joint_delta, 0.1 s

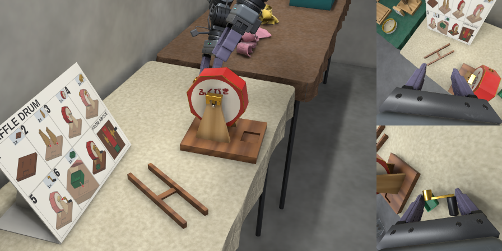R joints -3 52 -78 115 26 -42 -103, 222 -157 90, 46 23 -86, -16 -93 -34, 76. L joints 83 52 -98 127 -63 -43 -63, 478 188 363, 57 -8 -82, -53 -80 -29, 62. Torso joints 604. Base. Camera 1162 949 814, -51 -67 -54, -79 61 0

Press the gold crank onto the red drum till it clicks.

R537494525491348560605490 L482489512465502562553460 B500500500
